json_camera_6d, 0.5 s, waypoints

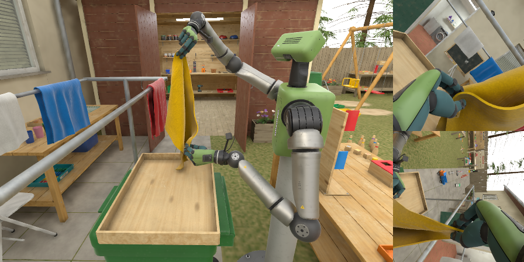R -71 -332 898, -62 78 4, 33 31 -89, 0, tips 16 35 126, 25 49 125, 4 52 126, -10 43 56, -22 42 50. L -37 72 944, -60 -28 75, 80 -21 55, 0, tips 16 -38 124, 24 -53 125, 5 -50 124, -10 -43 56, -22 -42 51. Camera 1473, -1 -93 -36
{"right": {"position": [-0.071, -0.332, 0.898], "rotation": [0.712, 0.540, 0.449, 0.329, 0.307, -0.893], "gripper": 0.000, "thumb": [0.016, 0.035, 0.126], "index": [0.025, 0.049, 0.125], "middle": [0.004, 0.052, 0.126], "ring": [-0.010, 0.043, 0.056], "little": [-0.022, 0.042, 0.050]}, "left": {"position": [-0.037, 0.072, 0.944], "rotation": [-0.003, -0.934, -0.357, 0.804, -0.215, 0.555], "gripper": 0.000, "thumb": [0.016, -0.038, 0.124], "index": [0.024, -0.053, 0.125], "middle": [0.005, -0.050, 0.124], "ring": [-0.010, -0.043, 0.056], "little": [-0.022, -0.042, 0.051]}}

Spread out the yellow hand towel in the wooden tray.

{"right": {"position": [-0.064, -0.320, 0.925], "rotation": [0.822, 0.556, 0.124, -0.011, 0.233, -0.972], "gripper": 0.000, "thumb": [0.017, 0.061, 0.116], "index": [0.021, 0.039, 0.122], "middle": [0.005, 0.041, 0.120], "ring": [-0.010, 0.043, 0.056], "little": [-0.021, 0.042, 0.050]}, "left": {"position": [-0.050, 0.082, 0.873], "rotation": [-0.003, -0.934, -0.357, 0.815, -0.209, 0.540], "gripper": 0.000, "thumb": [0.017, -0.056, 0.117], "index": [0.021, -0.044, 0.121], "middle": [0.006, -0.044, 0.121], "ring": [-0.010, -0.043, 0.056], "little": [-0.021, -0.041, 0.052]}}
